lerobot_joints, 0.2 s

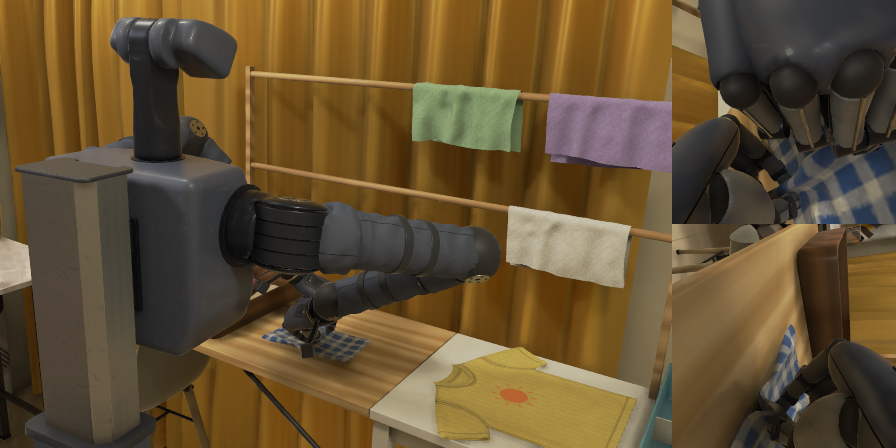R joints 78 41 -121 120 -5 -34 32, 454 -51 24, 64 2 -77, -1 100 2, 0, tips 15 40 123, 16 55 124, 7 45 63, -11 43 56, -22 41 51. L joints 102 3 -145 90 -39 -6 123, 534 -50 23, 34 -1 -94, -1 100 -2, 0, tips 15 -40 122, 16 -56 124, 7 -44 63, -11 -43 56, -22 -41 51. Torso joints 697. Base. Camera -715 -689 680, 86 43 -28, 46 -89 4
{"right_j1.pos": 78.0, "right_j2.pos": 41.3, "right_j3.pos": -121.5, "right_j4.pos": 120.5, "right_j5.pos": -4.8, "right_j6.pos": -34.1, "right_j7.pos": 32.1, "right_grip.pos": 0, "right_thumb_x.pos": 15.0, "right_thumb_y.pos": 40.3, "right_thumb_z.pos": 122.9, "right_index_x.pos": 16.3, "right_index_y.pos": 55.4, "right_index_z.pos": 123.9, "right_middle_x.pos": 6.5, "right_middle_y.pos": 45.1, "right_middle_z.pos": 63.1, "right_ring_x.pos": -10.6, "right_ring_y.pos": 42.6, "right_ring_z.pos": 56.1, "right_little_x.pos": -22.1, "right_little_y.pos": 41.4, "right_little_z.pos": 51.1, "left_j1.pos": 102.4, "left_j2.pos": 3.2, "left_j3.pos": -145.4, "left_j4.pos": 89.9, "left_j5.pos": -39.5, "left_j6.pos": -5.7, "left_j7.pos": 123.1, "left_grip.pos": 0, "left_thumb_x.pos": 14.9, "left_thumb_y.pos": -40.2, "left_thumb_z.pos": 122.4, "left_index_x.pos": 16.2, "left_index_y.pos": -56.4, "left_index_z.pos": 124.0, "left_middle_x.pos": 7.0, "left_middle_y.pos": -44.4, "left_middle_z.pos": 63.0, "left_ring_x.pos": -10.6, "left_ring_y.pos": -42.5, "left_ring_z.pos": 56.0, "left_little_x.pos": -21.9, "left_little_y.pos": -41.5, "left_little_z.pos": 51.2, "t1.pos": 697.2, "forward.pos": 0.0, "left.pos": 0.0, "turn_left.pos": 0.0}

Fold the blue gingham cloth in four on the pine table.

{"right_j1.pos": 80.1, "right_j2.pos": 41.2, "right_j3.pos": -122.0, "right_j4.pos": 121.7, "right_j5.pos": -2.6, "right_j6.pos": -34.8, "right_j7.pos": 31.3, "right_grip.pos": 0, "right_thumb_x.pos": 16.9, "right_thumb_y.pos": 49.9, "right_thumb_z.pos": 119.8, "right_index_x.pos": 18.0, "right_index_y.pos": 45.7, "right_index_z.pos": 120.1, "right_middle_x.pos": 6.5, "right_middle_y.pos": 45.2, "right_middle_z.pos": 63.2, "right_ring_x.pos": -10.8, "right_ring_y.pos": 42.9, "right_ring_z.pos": 56.0, "right_little_x.pos": -21.5, "right_little_y.pos": 41.3, "right_little_z.pos": 51.7, "left_j1.pos": 104.0, "left_j2.pos": 3.2, "left_j3.pos": -145.4, "left_j4.pos": 91.0, "left_j5.pos": -38.6, "left_j6.pos": -5.3, "left_j7.pos": 123.1, "left_grip.pos": 0, "left_thumb_x.pos": 15.9, "left_thumb_y.pos": -41.2, "left_thumb_z.pos": 122.3, "left_index_x.pos": 16.2, "left_index_y.pos": -54.3, "left_index_z.pos": 123.9, "left_middle_x.pos": 6.0, "left_middle_y.pos": -44.4, "left_middle_z.pos": 64.0, "left_ring_x.pos": -10.6, "left_ring_y.pos": -42.5, "left_ring_z.pos": 57.0, "left_little_x.pos": -21.5, "left_little_y.pos": -41.5, "left_little_z.pos": 51.2, "t1.pos": 697.3, "forward.pos": 0.0, "left.pos": 0.0, "turn_left.pos": 0.0}
